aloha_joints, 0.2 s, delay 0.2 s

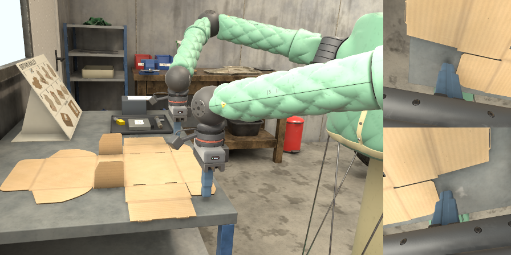R joints 109 47 -123 113 95 -67 68, 712 -225 883, 0 0 -100, -11 -99 0, 0. L joints 101 43 -112 107 93 -73 55, 754 184 882, 0 0 -100, -11 -99 0, 0. Torso joints 627. Base. Camera 1026 854 1248, -31 -91 -28, -95 31 4
[1.755, 0.754, -1.962, 1.863, 1.619, -1.274, 0.965, 0.00, 1.901, 0.814, -2.149, 1.972, 1.651, -1.177, 1.184, 0.00, 0.627, 0.000, 0.000, 0.000]

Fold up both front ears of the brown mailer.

[1.736, 0.736, -1.962, 1.859, 1.604, -1.265, 0.992, 0.00, 1.882, 0.799, -2.148, 1.969, 1.629, -1.166, 1.204, 0.00, 0.627, 0.000, 0.000, 0.000]
